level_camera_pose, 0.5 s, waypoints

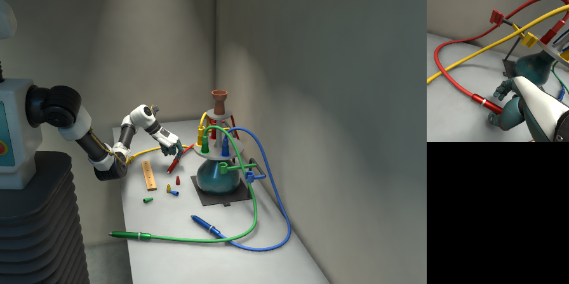R -172 862 1623, 5 98 17, 96 0 -27, 36, tips 15 21 124, 24 72 125, 6 72 125, -10 40 66, -22 39 60. Base. Camera 922, 0 44 90, 100 -1 0
R457716656505598517596500473036t500500500i500500500m500500500r500500500l500500500 B500500500

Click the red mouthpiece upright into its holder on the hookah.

R459719655505598517596500473037m500501500l501500499
